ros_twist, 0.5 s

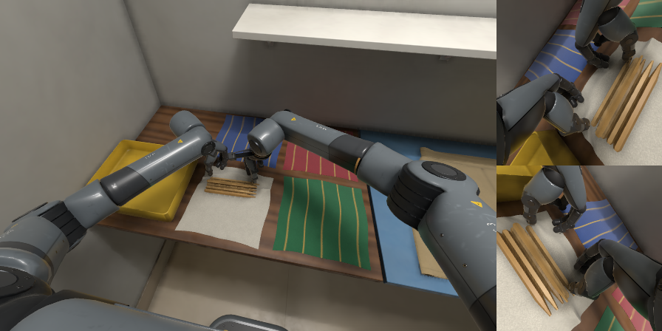R 577 92 22, -24 -11 -97, 88 39 -26, 28, tips 17 24 124, 25 68 125, 6 69 125, -13 40 67. L 579 223 22, -24 8 -97, -89 39 25, 35, tips 17 -21 124, 26 -72 125, 6 -72 125, -13 -40 67. Base. Head 11 50. Camera 125 15 627, 62 13 -77, 20 -98 0

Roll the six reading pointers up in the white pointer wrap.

right_twist: {linear: {x: -0.006, y: -0.001, z: 0.000}, angular: {x: 0.00, y: 0.00, z: 0.00}}
right_gripper: {position: 0.029}
right_thumb: {thumb_x: 0.000, thumb_y: 0.000, thumb_z: 0.000}
right_index: {index_x: 0.000, index_y: 0.002, index_z: -0.001}
right_middle: {middle_x: 0.000, middle_y: 0.000, middle_z: 0.000}
right_ring: {ring_x: 0.000, ring_y: 0.000, ring_z: 0.000}
left_twist: {linear: {x: -0.008, y: -0.001, z: 0.000}, angular: {x: 0.00, y: 0.00, z: 0.00}}
left_gripper: {position: 0.027}
left_thumb: {thumb_x: 0.001, thumb_y: -0.014, thumb_z: -0.001}
left_index: {index_x: 0.001, index_y: 0.008, index_z: -0.001}
left_middle: {middle_x: 0.000, middle_y: 0.009, middle_z: -0.001}
left_ring: {ring_x: 0.000, ring_y: 0.000, ring_z: 0.000}
cmd_vel: {linear: {x: 0.000, y: 0.000}, angular: {z: 0.000}}
head: {pan: 0.00, tilt: 0.00}
